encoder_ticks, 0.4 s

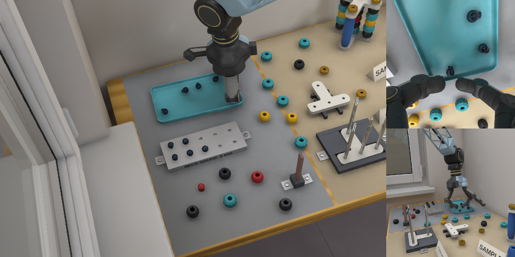R joints -9 51 22 87 -32 50 60, 769 263 812, 4 -12 -99, 97 -25 7, 14, tips 0 -20 158, 30 125 157, 0 18 160, -30 124 157. Torso joints 448. Base. Camera -47 462 1715, 62 -6 -78, -19 -98 -8
1948,2625,2295,3036,1685,2612,2726,14,0,-20,158,30,125,157,0,18,160,-30,124,157,448,0,0,2048

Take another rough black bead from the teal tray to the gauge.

1939,2635,2288,3028,1688,2611,2741,15,0,-20,158,30,125,157,0,18,160,-30,124,158,448,0,0,2048
